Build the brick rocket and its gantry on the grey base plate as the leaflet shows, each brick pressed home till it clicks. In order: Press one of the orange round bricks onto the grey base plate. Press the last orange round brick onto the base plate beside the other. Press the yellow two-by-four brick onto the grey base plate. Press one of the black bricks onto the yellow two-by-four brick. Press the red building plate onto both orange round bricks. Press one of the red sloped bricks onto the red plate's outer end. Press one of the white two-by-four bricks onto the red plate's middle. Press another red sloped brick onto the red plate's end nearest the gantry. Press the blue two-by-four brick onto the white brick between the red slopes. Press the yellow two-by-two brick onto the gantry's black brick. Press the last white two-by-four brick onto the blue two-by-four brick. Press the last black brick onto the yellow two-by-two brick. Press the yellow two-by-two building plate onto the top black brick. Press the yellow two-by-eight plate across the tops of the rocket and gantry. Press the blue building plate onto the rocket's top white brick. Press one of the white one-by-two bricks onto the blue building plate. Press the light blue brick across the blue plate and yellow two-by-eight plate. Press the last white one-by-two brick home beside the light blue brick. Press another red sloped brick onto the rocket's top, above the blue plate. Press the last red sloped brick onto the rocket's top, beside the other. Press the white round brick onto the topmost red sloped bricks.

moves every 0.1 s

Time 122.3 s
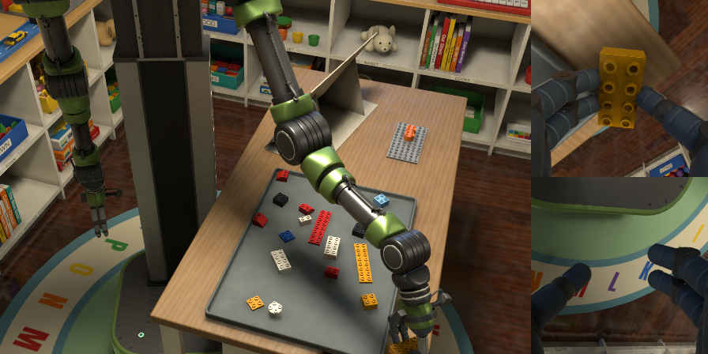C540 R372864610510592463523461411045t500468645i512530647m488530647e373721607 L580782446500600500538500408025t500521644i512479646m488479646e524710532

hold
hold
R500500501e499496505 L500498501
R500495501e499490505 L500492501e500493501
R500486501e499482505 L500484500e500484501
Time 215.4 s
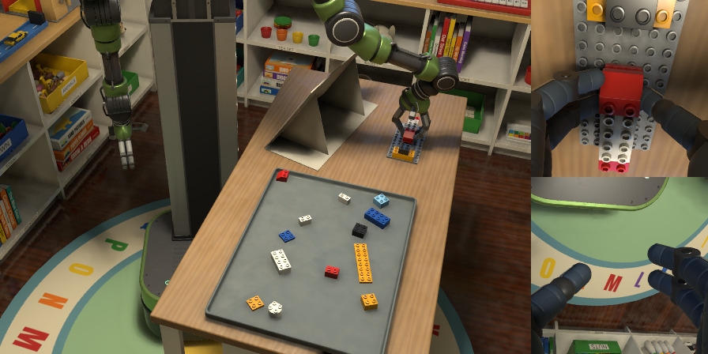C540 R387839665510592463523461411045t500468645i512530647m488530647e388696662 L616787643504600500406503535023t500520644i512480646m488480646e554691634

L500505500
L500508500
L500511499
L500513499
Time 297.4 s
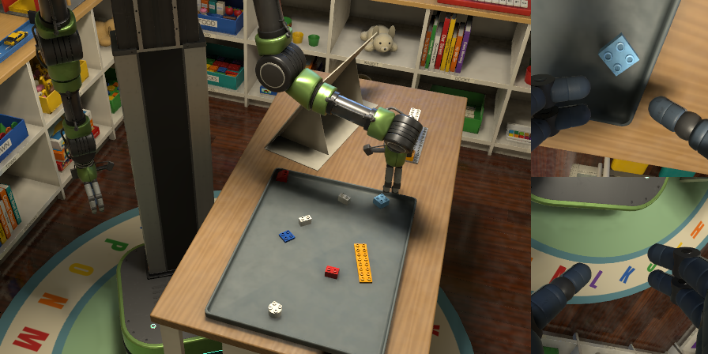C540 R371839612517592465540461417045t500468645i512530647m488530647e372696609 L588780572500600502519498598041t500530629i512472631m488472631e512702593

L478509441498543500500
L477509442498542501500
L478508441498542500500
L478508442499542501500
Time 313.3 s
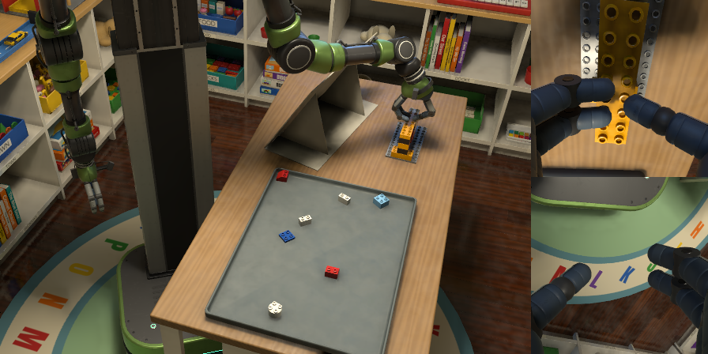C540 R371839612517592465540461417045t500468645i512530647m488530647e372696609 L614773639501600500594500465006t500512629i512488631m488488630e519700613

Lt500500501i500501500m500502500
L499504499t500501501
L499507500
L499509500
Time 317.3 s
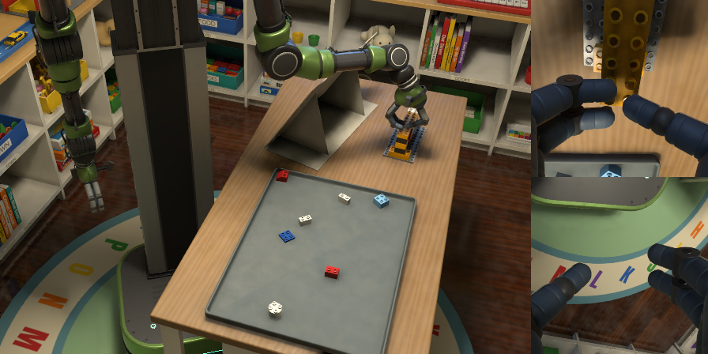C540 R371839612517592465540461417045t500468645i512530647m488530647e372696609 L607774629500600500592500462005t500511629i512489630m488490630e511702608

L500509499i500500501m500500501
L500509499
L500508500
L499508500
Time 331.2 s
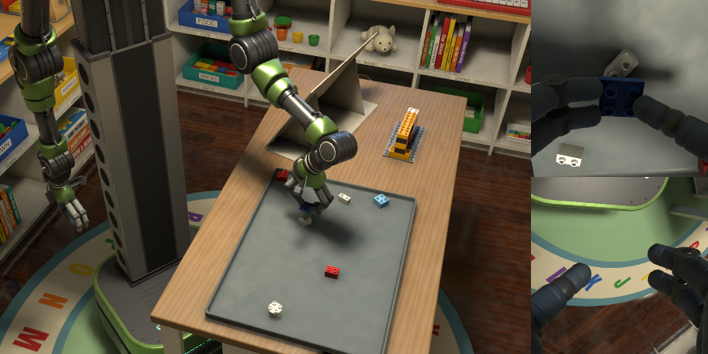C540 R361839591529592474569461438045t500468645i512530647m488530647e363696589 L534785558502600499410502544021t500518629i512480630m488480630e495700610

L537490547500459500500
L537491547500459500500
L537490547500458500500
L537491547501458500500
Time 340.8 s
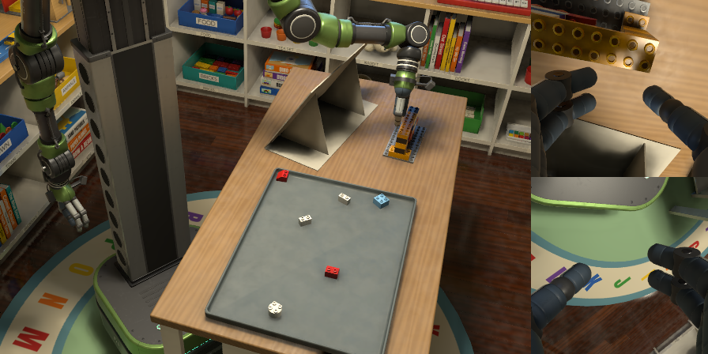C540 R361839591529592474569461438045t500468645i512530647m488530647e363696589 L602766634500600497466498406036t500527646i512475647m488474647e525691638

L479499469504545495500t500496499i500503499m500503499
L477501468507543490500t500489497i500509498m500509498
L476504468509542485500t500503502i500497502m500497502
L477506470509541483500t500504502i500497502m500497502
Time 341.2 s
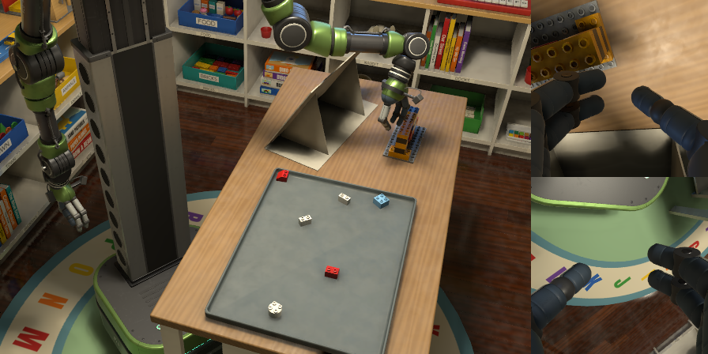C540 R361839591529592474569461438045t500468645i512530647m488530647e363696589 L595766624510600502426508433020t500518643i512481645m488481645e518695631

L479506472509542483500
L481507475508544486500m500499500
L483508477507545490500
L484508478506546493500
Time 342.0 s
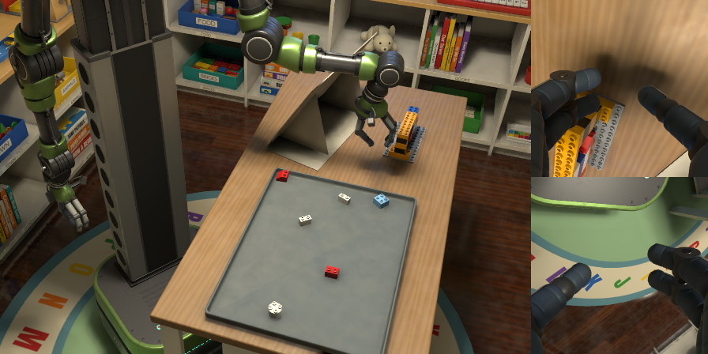C540 R361839591529592474569461438045t500468645i512530647m488530647e363696589 L584771609529595492408530527029t500524646i512477647m488477646e501701625

L485509477508546508500
L485509475509545511500
L485510473511544513500
L483511471512543513500
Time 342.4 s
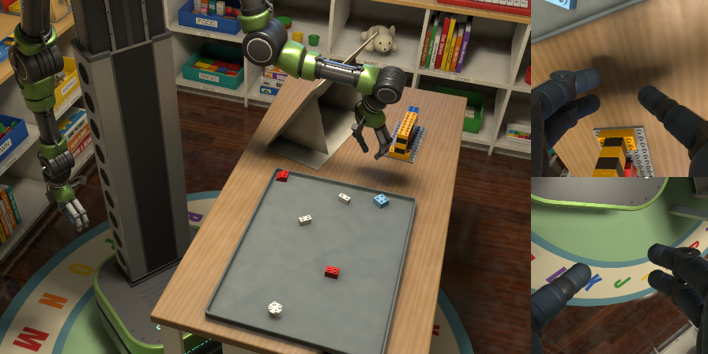C540 R361839591529592474569461438045t500468645i512530647m488530647e363696589 L579774601514599491432516571029t500524646i512477647m488477646e503700621

L482511470512543513500
L481511470510543510500
L481511471507545506500
L480511472503546503500
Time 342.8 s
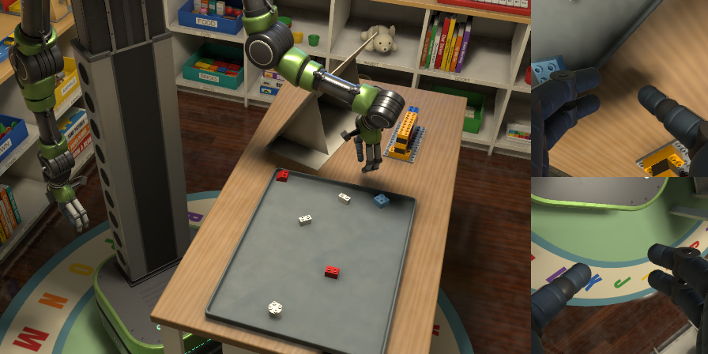C540 R361839591529592474569461438045t500468645i512530647m488530647e363696589 L573777592501600500472500596029t500524646i512477647m488477646e505699615

L480511473501546501500
L481510473500546500500
L481511473499546500500
L483510474499545500500
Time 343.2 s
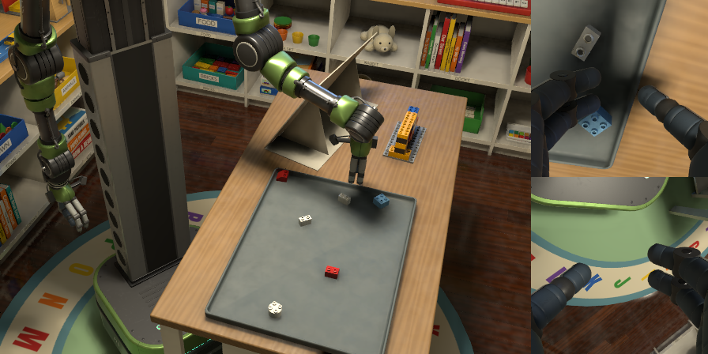C540 R361839591529592474569461438045t500468645i512530647m488530647e363696589 L567780583499600501524499597029t500524646i512477647m488477646e497701616

L484511476499541500500
L487513481499534499500
L490515486499526499500
L493512492
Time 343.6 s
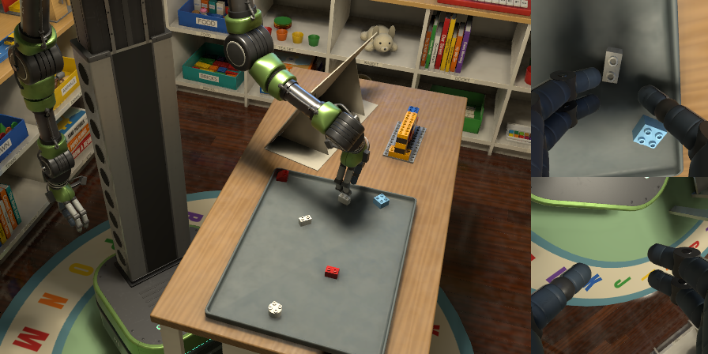C540 R361839591529592474569461438045t500468645i512530647m488530647e363696589 L562784577500600500561500580029t500524646i512477647m488477646e492702618

L496508496500508500500
hold
hold
L500501500
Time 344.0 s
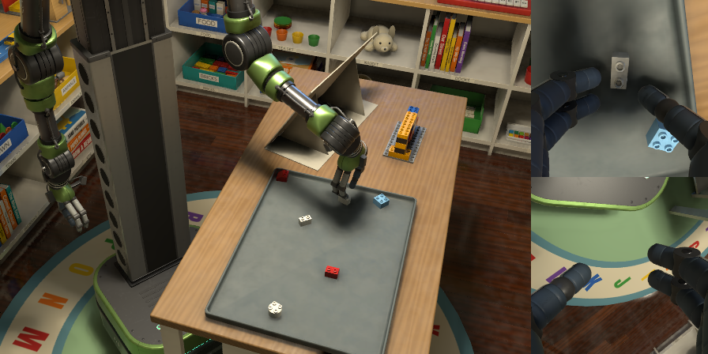C540 R361839591529592474569461438045t500468645i512530647m488530647e363696589 L561786576500600501566500575029t500524646i512477647m488477646e491702618

hold
L499503500
L498507501499498500500
L497512502
L497516502
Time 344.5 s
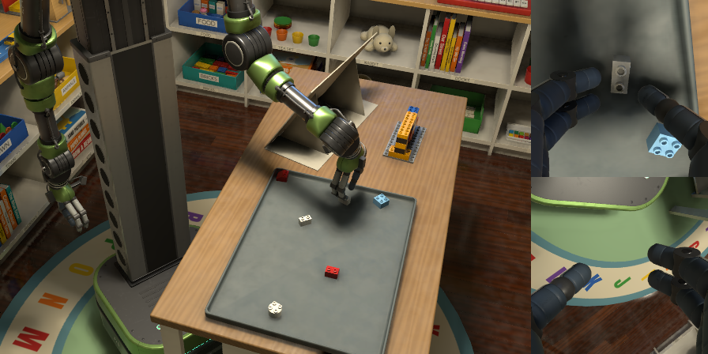C540 R361839591529592474569461438045t500468645i512530647m488530647e363696589 L560788576499600500565500576029t500524646i512477647m488477646e491702618

L497518502500499499500
L499517501500499499500
L499513501t500491500i500509500m500508500
L500509500t500488500i500512500m500511500
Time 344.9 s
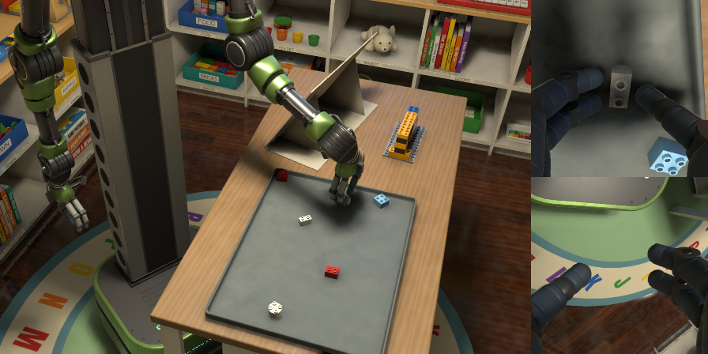C540 R361839591529592474569461438045t500468645i512530647m488530647e363696589 L560793576500600500564500577022t500519646i512481647m488481647e492702617

Lt500494500i500506500m500505500
Lt500494500i500507499m500505500
Lt500494498i500506498m500504499
Lt500483492i500514494m500512495
Lt500474485i500521490m500520491
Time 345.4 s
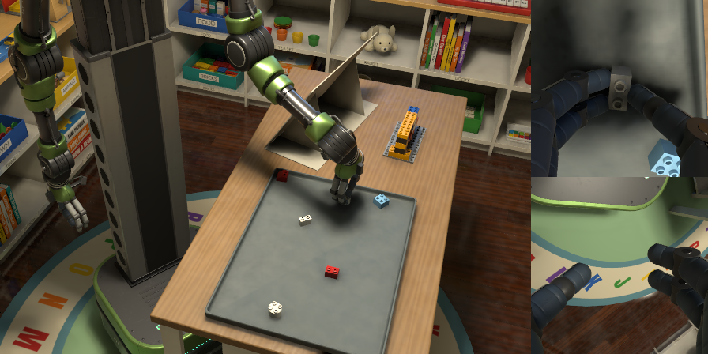C540 R361839591529592474569461438045t500468645i512530647m488530647e363696589 L560793576500600500564500577011t500514645i512486647m488485647e492702617

Lt500473484i500523489m500522490
L500496500i500524489m500522490
L500486501m500523489
L502477504t500475486
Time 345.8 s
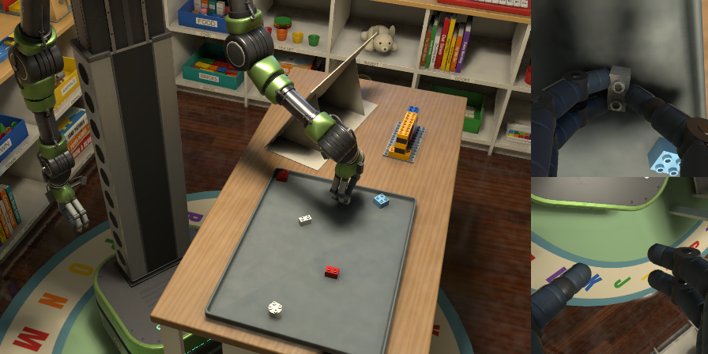C540 R361839591529592474569461438045t500468645i512530647m488530647e363696589 L560792576500600500564500577009t500512644i512486647m488486646e492702617

L506471510500499500500i500524488
L514471521500498500500
L523473535500496501500
L532475548500495501500
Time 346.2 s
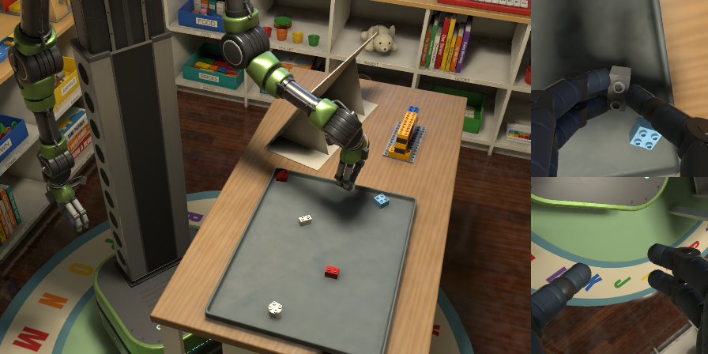C540 R361839591529592474569461438045t500468645i512530647m488530647e363696589 L564782582500600500563500578009t500512644i512486647m488486646e490703621

L539475558500494500500
L542475563500494500500
L543474565500494500500
L544473566500493500500
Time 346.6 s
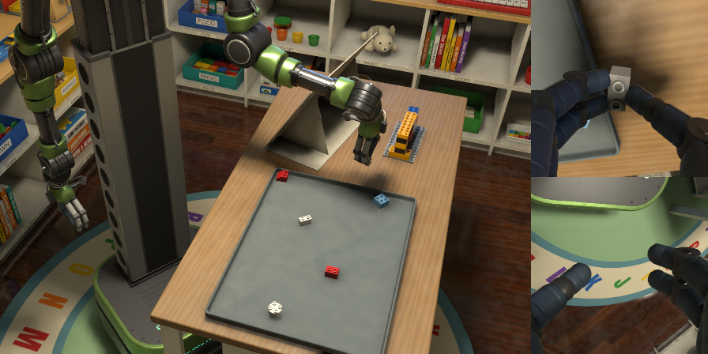C540 R361839591529592474569461438045t500468645i512530647m488530647e363696589 L577774600499600499557502582009t500512644i512486647m488486646e492703623

L544473566500493500500
L544475567500493500500
L544479567500493500500
L544486567500494500500
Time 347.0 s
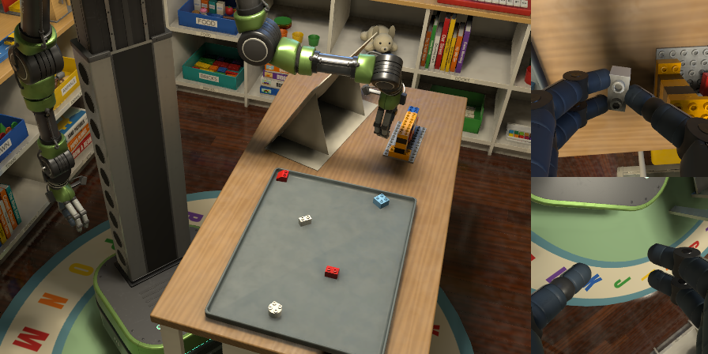C540 R361839591529592474569461438045t500468645i512530647m488530647e363696589 L592766621498600498551503586009t500512644i512486647m488486646e500701625

L545493568500493500500
L546498569500493500500
L546501569500493499500
L543502565500494499500
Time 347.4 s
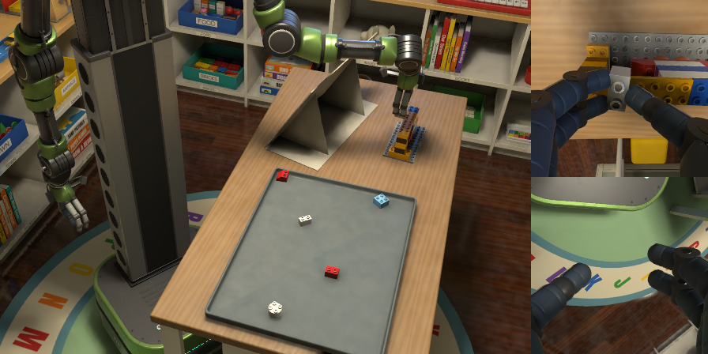C540 R361839591529592474569461438045t500468645i512530647m488530647e363696589 L608764643498600497544504590009t500512644i512486647m488486646e516696629

L537503558500494499500
L529506545
L519511531501497500500
L511512518501498500500
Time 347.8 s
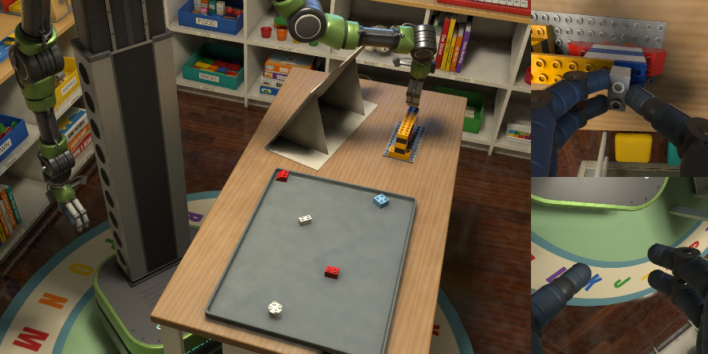C540 R361839591529592474569461439045t500468645i512530647m488530647e363696589 L619766658498600496539504592009t500512644i512486647m488486646e530689635

hold
hold
hold
hold
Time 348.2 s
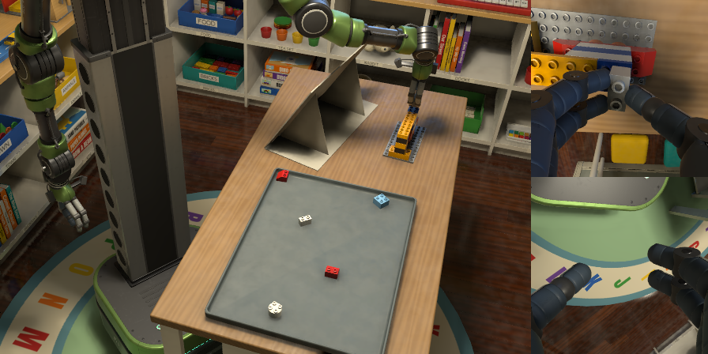C540 R361839591529592474569461439045t500468645i512530647m488530647e363696589 L620768661498600497538504592009t500512644i512486647m488486646e533686636

hold
hold
L500501501498499500500
L501501502496498501500t500476487i500525488
L501502502496498501500
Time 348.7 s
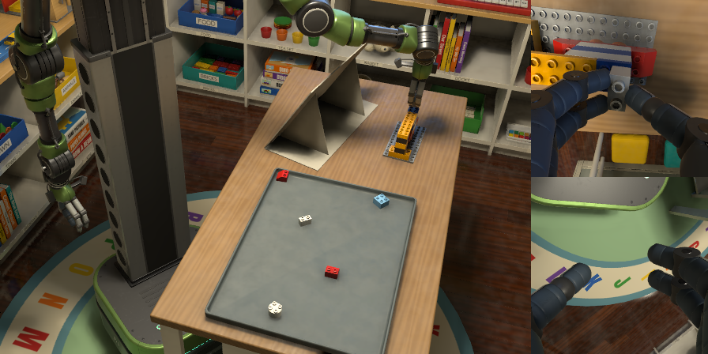C540 R361839591529592474569461438045t500468645i512530647m488530647e363696589 L621768661498600494537506593009t500512644i512486647m488486646e533686637

L501503501497498501500
L500505501
L500505500
L499505500
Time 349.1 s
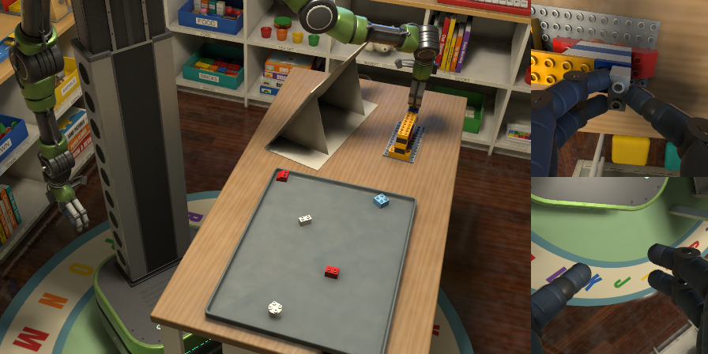C540 R361839591529592474569461438045t500468645i512530647m488530647e363696589 L621770661497600492536508593009t500512644i512486647m488486646e536684638

L500505500
L499507500
L499509500
L499510499
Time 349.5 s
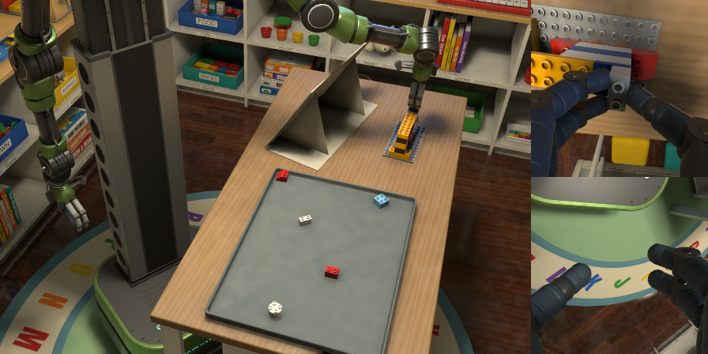C540 R361839591529592474569461438045t500468645i512530647m488530647e363696589 L621771661497600493536508593009t500512644i512486647m488486646e537683638

L499510499
L499509499m500524488
hold
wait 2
L499505500
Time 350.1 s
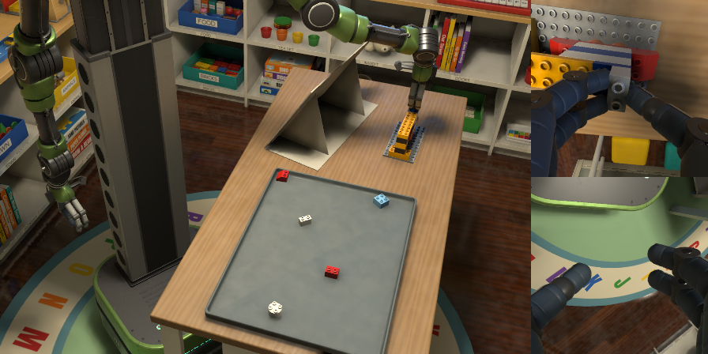C540 R360839591529592474569461438045t500468645i512530647m488530647e363696589 L621771661497600493536508593009t500512644i512486647m488486646e537683638

L499501499t500482492i500519492m500518492
Lt500494498i500507498m500506498
Lt500501500i500499500m500499500
Lt500502500i500498500m500498500
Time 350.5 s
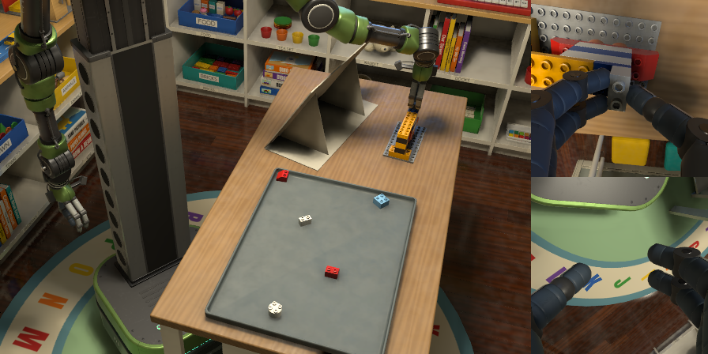C540 R361839591529592474569461438045t500468645i512530647m488530647e363696589 L621771661497600493536508593011t500513645i512485647m488484646e537684638

Lt500503500i500497500m500497500
Lt500503500i500496500m500496500
Lt500506500i500496500m500496500
L499500500m500498500
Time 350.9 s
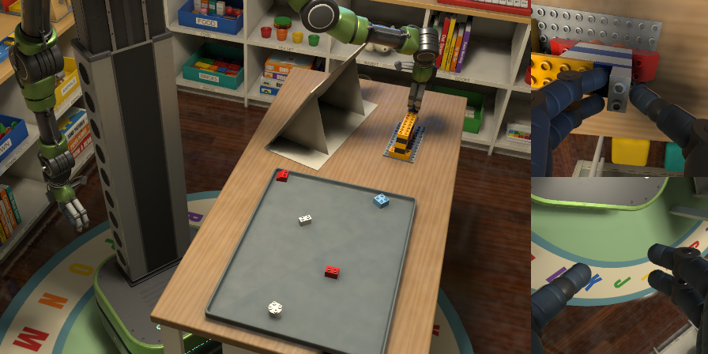C540 R361839591529592474569461438045t500468645i512530647m488530647e363696589 L621771661497600493536508593020t500518645i512481647m488480646e537684638

hold
Lt500502501
L500498500t500505501i500496500m500496501
L500489499m500496500
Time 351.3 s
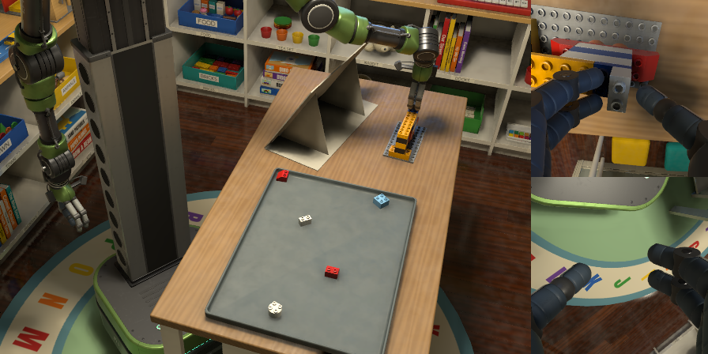C540 R361839591529592474569461438045t500468645i512530647m488530647e363696589 L621771661497600493536508593028t500523645i512478647m488478647e536684638

L499479497500501500500
L496477488500503500500
L491481477501505500500t500503500i500496500m500496500
L485489461501508500500t500503500
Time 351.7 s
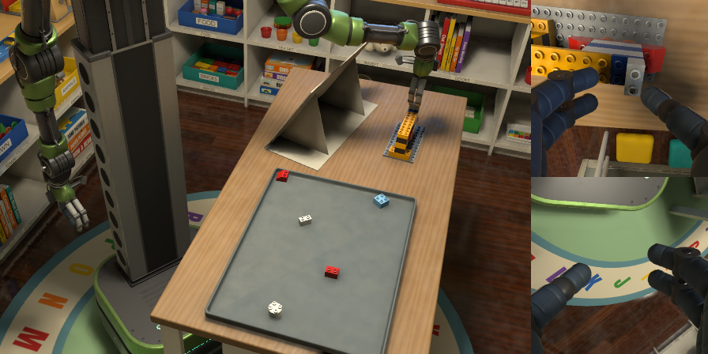C540 R361839591529592474569461438045t500468645i512530647m488530647e363696589 L619764657497600493539508592035t500527646i512475647m488475646e532687636

L480495447501510499500
L476500435501513499500
L474503428501514499500
L473504425501515499500
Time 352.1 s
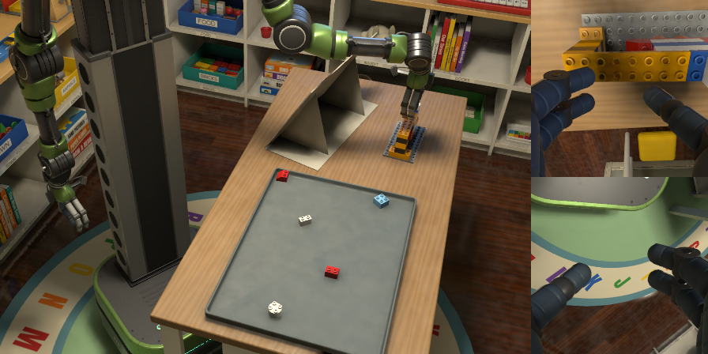C540 R361839591529592474569461438045t500468645i512530647m488530647e363696589 L612764637497600495552505585038t500528646i512473647m488473647e520694629

L473506424501515499500
L473509425501515499500
L473514426501515499500
L474520428501515499500
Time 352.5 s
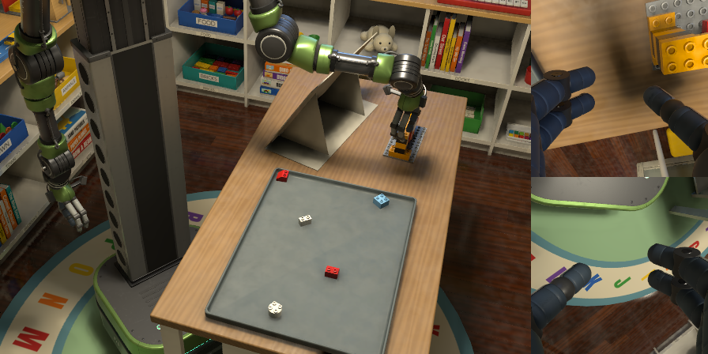C540 R361839591529592474569461438045t500468645i512530647m488530647e363696589 L603767613498600498565503576038t500528646i512473647m488473647e511698622

L474526429501514499500
L475529429501514499500
L474531430501514499500
L475530433500514499500
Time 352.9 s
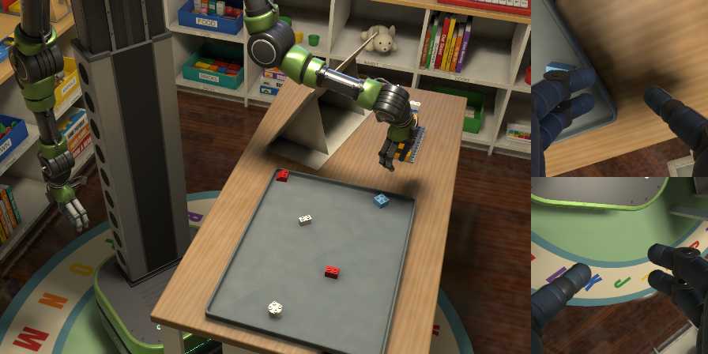C540 R361839591529592474569461438045t500468645i512530647m488530647e363696589 L594776590499600500577501564038t500528646i512473647m488473647e507699617

L477528439500512499500
L482527451500510499500
L487525465500507499500
L492518480
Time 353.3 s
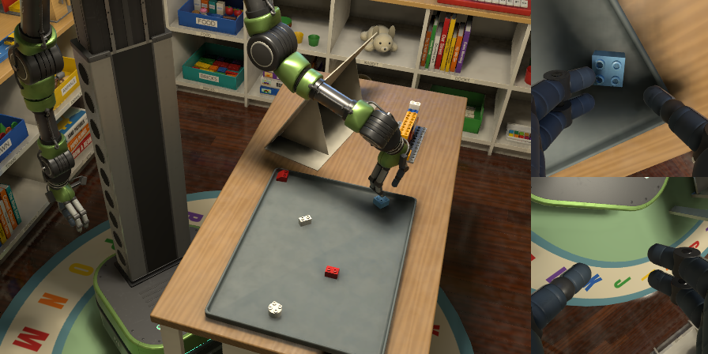C540 R361839591529592474569461438045t500468645i512530647m488530647e363696589 L588784575500600501583500556038t500528646i512473647m488473647e507697611

L496510490499502500500
hold
hold
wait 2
L497501502500499500500
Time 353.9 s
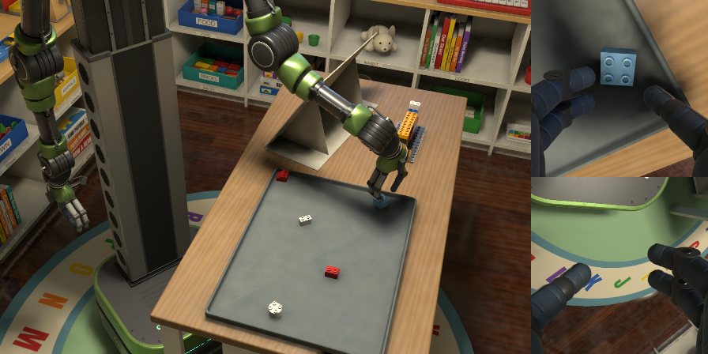C540 R361839591529592474569461438045t500468645i512530647m488530647e363696589 L587786573500600500584500555038t500528646i512473647m488473647e508697609

L495502503
L494505503500498499500
L495510503500498499500
L496515502
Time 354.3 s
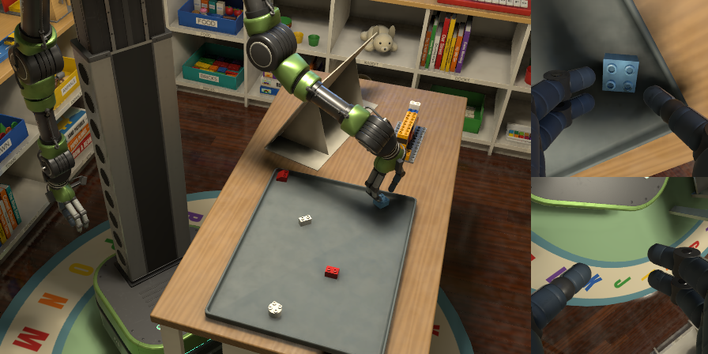C540 R361839591529592474569461438045t500468645i512530647m488530647e363696589 L586787574500600500583500556038t500528646i512473647m488473647e507697610

L498518501500499500500
L499518500
L500516500t500495500i500505500m500504500
L500512500t500488500i500513500m500512500
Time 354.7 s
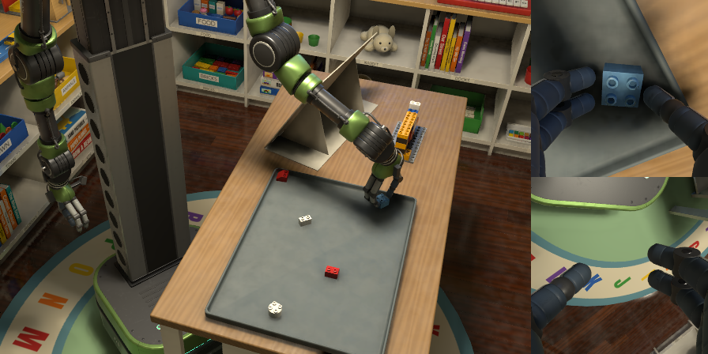C540 R361839591529592474569461438045t500468645i512530647m488530647e363696589 L585792574500600500582500557037t500527646i512473647m488473647e509696608

L500507500t500488500m500512500
Lt500496498i500504498m500503499
Lt500486494i500511495m500510496
Lt500476488i500519492m500518493
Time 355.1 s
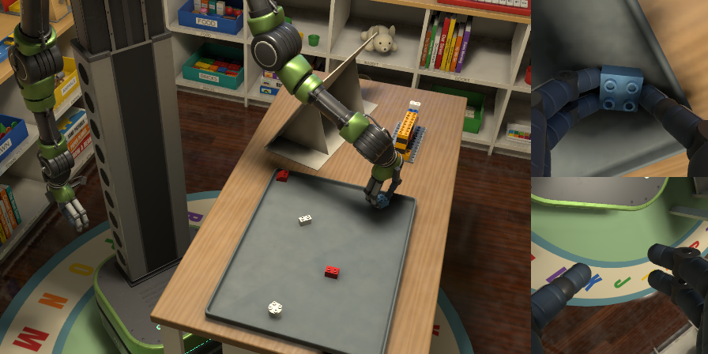C540 R361839591529592474569461438045t500468645i512530647m488530647e363696589 L585793574500600500582500557027t500522645i512479647m488478647e510695607

Lt500471486i500522491m500521492
Lt500473487m500521492
Lt500473487i500524491m500523491
hold
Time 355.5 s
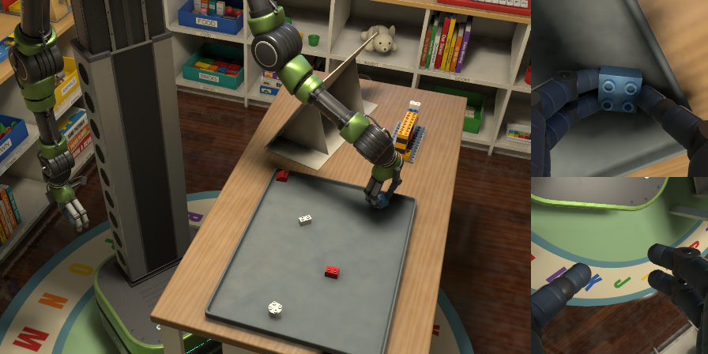C540 R361839591529592474569461438045t500468645i512530647m488530647e363696589 L586794574500600500582500557025t500521644i512479647m488478646e510696607

hold
L499492500
L499482501500499500500
L501474503500495500500
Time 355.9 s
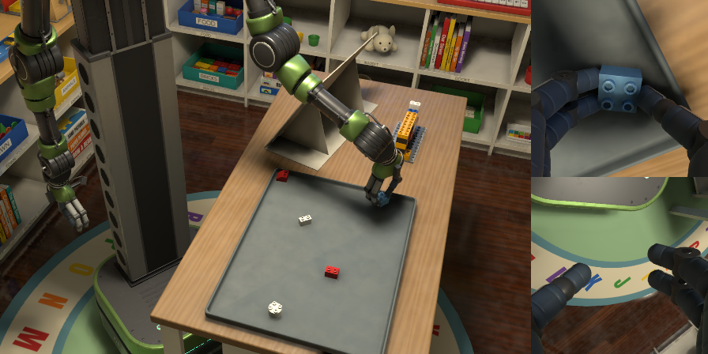C540 R361839591529592474569461438045t500468645i512530647m488530647e363696589 L586790574500600500582500557025t500521644i512479647m488478646e509696608

L503472506500489500500
L505477511500479500500
L508483514500469500500
L511487518500461500500
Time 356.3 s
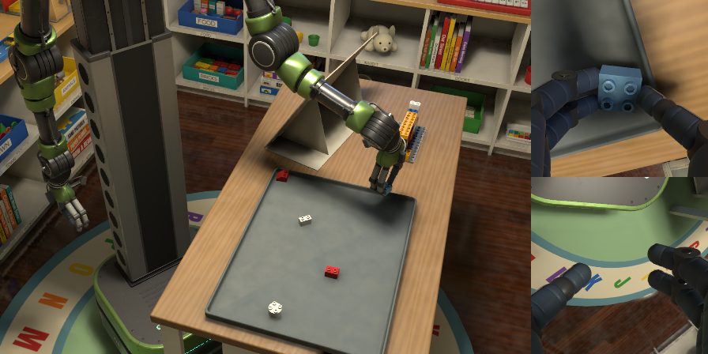C540 R361839591529592474569461438045t500468645i512530647m488530647e363696589 L587783578501600500566500576025t500521644i512479647m488478646e508697610

L512489521500457501500
L513489522500455501500
L512489523500454501500
L512488524500453500500
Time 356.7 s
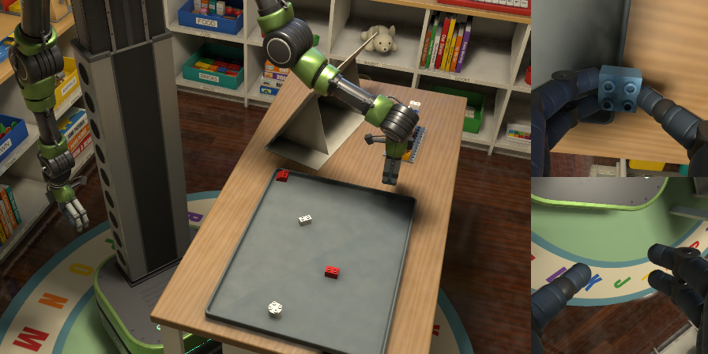C540 R361839591529592474569461438045t500468645i512530647m488530647e363696589 L592779585500600499521501598025t500521644i512479647m488478646e517693607

L511488524500453500500
L511488524500453500500
L511488524500453501500
L511489524500453501500
